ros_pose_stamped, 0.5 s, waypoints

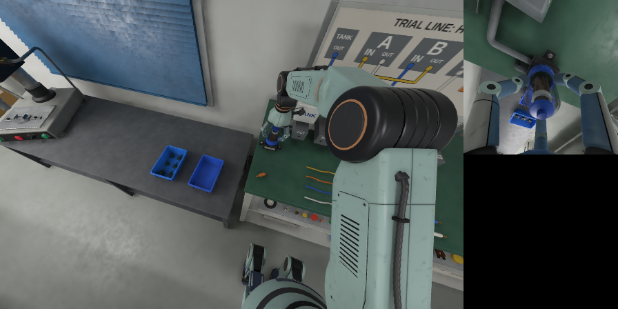R 550 194 85, 0 0 -100, -100 2 0, 48, tips 0 -31 146, 29 15 147, -28 17 147. Base. Camera 44 231 647, 51 17 -84, 31 -95 0
pose: {position: {x: 0.5497, y: 0.1942, z: 0.0848}, orientation: {x: 0.700, y: -0.714, z: 0.000, w: 0.001}}
gripper: {position: 0.0479}
thumb: {thumb_x: 0.0000, thumb_y: -0.0306, thumb_z: 0.1465}
index: {index_x: 0.0289, index_y: 0.0151, index_z: 0.1469}
middle: {middle_x: -0.0278, middle_y: 0.0170, middle_z: 0.1468}
base: {forward: 0.0000, left: 0.0000, turn_left: 0.000}

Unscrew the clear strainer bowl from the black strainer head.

pose: {position: {x: 0.5486, y: 0.1945, z: 0.0846}, orientation: {x: 0.345, y: -0.939, z: -0.001, w: 0.001}}
gripper: {position: 0.0582}
thumb: {thumb_x: 0.0000, thumb_y: -0.0372, thumb_z: 0.1464}
index: {index_x: 0.0328, index_y: 0.0187, index_z: 0.1469}
middle: {middle_x: -0.0316, middle_y: 0.0184, middle_z: 0.1469}
base: {forward: 0.0000, left: -0.0001, turn_left: 0.000}
